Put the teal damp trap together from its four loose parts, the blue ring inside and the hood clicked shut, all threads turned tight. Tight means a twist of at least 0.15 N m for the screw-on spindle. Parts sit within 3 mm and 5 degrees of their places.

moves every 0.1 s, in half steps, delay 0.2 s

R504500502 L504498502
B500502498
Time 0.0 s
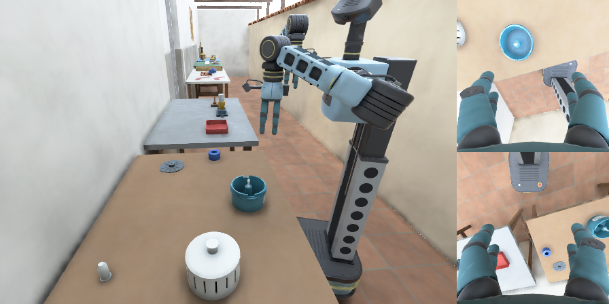C526 R570539501500600500478500403112t519434631i519566631m481566631r481434631e572516570 L535558424500600500523500597112t519566631i519434631m481434631r481566631e588530377

B500508493
B501516486
R500498497 B502524478
B503531471
B503538465
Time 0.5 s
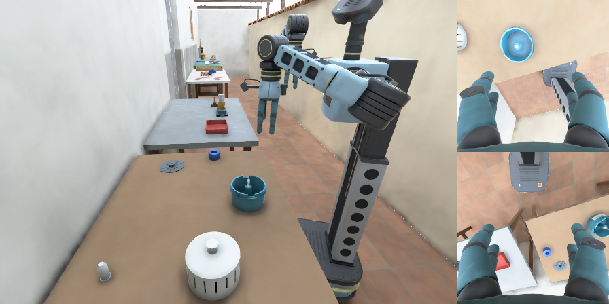C526 R569539500500600500475500403112t519434631i519566631m481566631r481434631e573516569 L532557424500600500525500597112t519566631i519434631m481434631r481566631e585530375

B504544460
B504549455
B505553451
B505556448
B506559446
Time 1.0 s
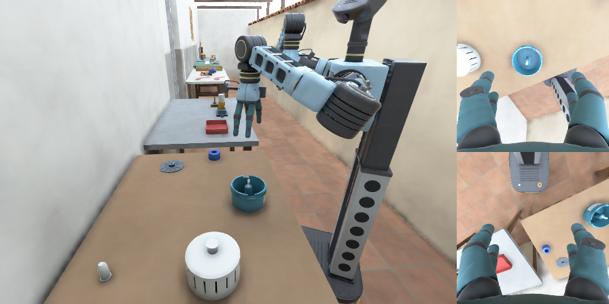C526 R563538488500600500461500408112t519434631i519566631m481566631r481434631e576516557 L515558418500600500539500592112t519566631i519434631m481434631r481566631e562530364

B506560445
B506560445
B506559446
B506557448
B505553450
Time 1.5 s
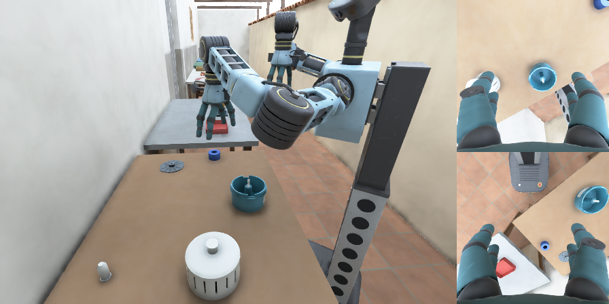C526 R551538475500600500443500418112t519434631i519566631m481566631r481434631e578516540 L490558415500600500557500582112t519566631i519434631m481434631r481566631e526530353

B504548454
L504498502 B504544459
B504538465
B503531471
B501524478
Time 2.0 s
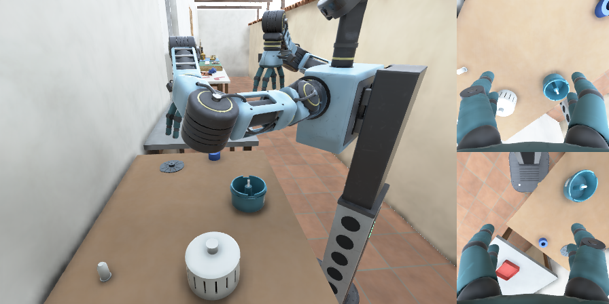C526 R539538466500600500430500428112t519434631i519566631m481566631r481434631e578516525 L469558418500600500570500572112t519566631i519434631m481434631r481566631e493530350

B501517485
B500508493
hold
hold
hold
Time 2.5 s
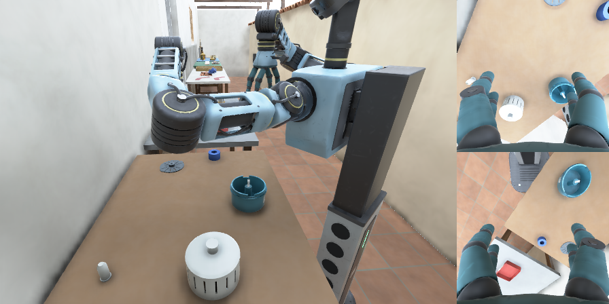C526 R535538463500600500426500433112t519434631i519566631m481566631r481434631e576516518 L462558419500600500574500567112t519566631i519434631m481434631r481566631e479530350

hold
hold
R500500497
hold
hold
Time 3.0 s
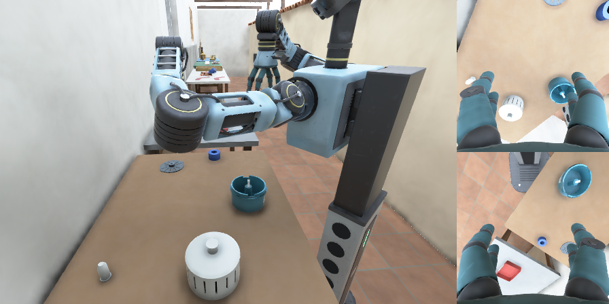C526 R535539463500600500426500433112t519434631i519566631m481566631r481434631e576516518 L462558419500600500574500567112t519566631i519434631m481434631r481566631e479530350

hold
hold
hold
hold
Rt500494497i500506497m500506497r500494497
Rt500484492i500516492m500516492r500484492
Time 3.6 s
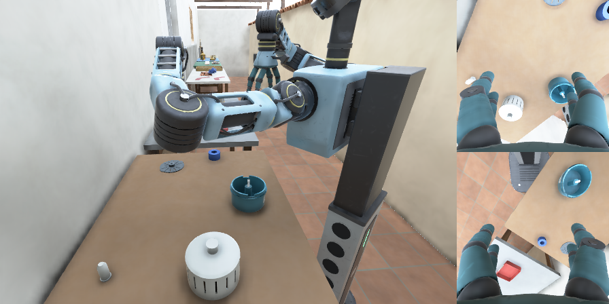C526 R535539463500600500426500433112t519434631i519566631m481566631r481434631e576516518 L462558419500600500574500567112t519566631i519434631m481434631r481566631e479530350

Rt500476486i500524486m500524486r500476486
Rt500478485i500524484m500524484r500476484
Rt500486488
hold
hold
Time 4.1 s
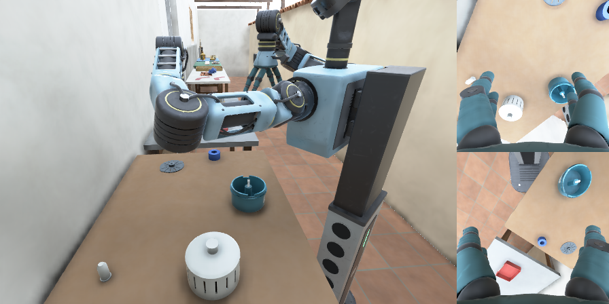C526 R535539463500600500426500433112t519412619i519586620m481586620r481414620e576516518 L462558419500600500574500567112t519566631i519434631m481434631r481566631e479530350

Rt500498498
L502502506t500493500i500507500m500507500r500493500
L491520532500498500500t500488500i500512500m500512500r500488500
L478540561500496500500t500488500i500512500m500512500r500488500
L466560592500492500500t500489500i500511500m500511500r500489500
